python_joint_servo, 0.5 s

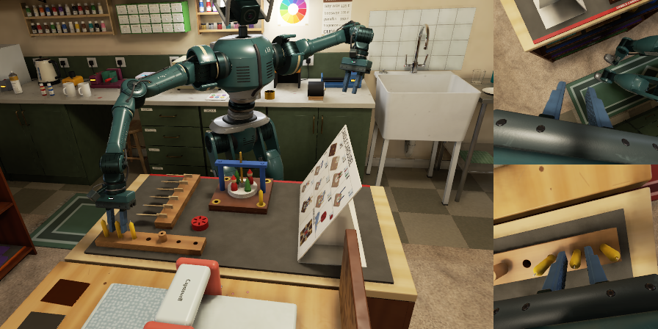R joints 81 73 -117 50 -72 46 14, 421 -699 65, 20 -17 -96, -64 -77 0, 28. L joints 132 71 -120 114 -63 79 -35, 401 272 330, 8 -31 -95, -97 -26 0, 32. Torso joints 453. Base. Camera 1396 -754 734, -78 42 -47, 50 87 -5
right.servo_j([1.416, 1.282, -2.050, 0.881, -1.250, 0.809, 0.248])
right.gripper.move(0.028)
left.servo_j([2.304, 1.236, -2.090, 1.996, -1.107, 1.378, -0.613])
left.gripper.move(0.032)
torso.move(0.453)
base.move(0.000, 0.000, 0.000)

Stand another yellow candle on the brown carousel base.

right.gripper.move(0.009)
